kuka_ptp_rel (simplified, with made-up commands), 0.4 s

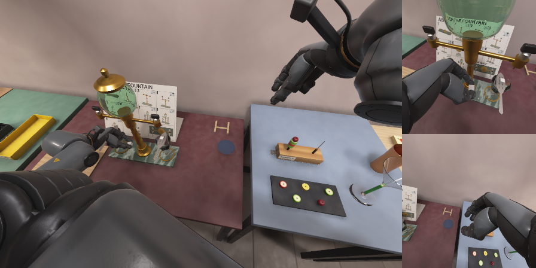R joints 85 55 -51 135 73 -87 99, 445 49 523, -4 31 -95, 100 9 -1, 24, tips 17 26 124, 25 67 125, 6 67 125, -13 41 67. L joints -66 34 30 138 47 -39 65, 277 488 210, 41 -42 -81, -55 -82 15, 3, tips 16 -32 123, 24 -58 125, 6 -45 66, -13 -42 59. Torso joints 706. Camera 114 40 735, 53 33 -78, 53 -85 0

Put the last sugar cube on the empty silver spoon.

R: PTP_REL {A1 -0.16, A2 0.10, A3 -0.05, A4 0.13, A5 -0.13, A6 0.10, A7 0.01}
R: GRIP(24.2)
L: PTP_REL {A1 7.33, A2 -3.47, A3 12.76, A4 -12.55, A5 19.71, A6 -9.26, A7 -22.89}
L: GRIP(0.5)
L: SET_thumb({thumb_x 0.4, thumb_y 2.7, thumb_z 0.8})
L: SET_index({index_x -0.5, index_y -1.4, index_z 0.4})
L: SET_middle({middle_x 0.0, middle_y 0.8, middle_z 2.1})
L: SET_ring({ring_x -0.1, ring_y 0.5, ring_z 1.2})
SET_torso({t1 1.0})
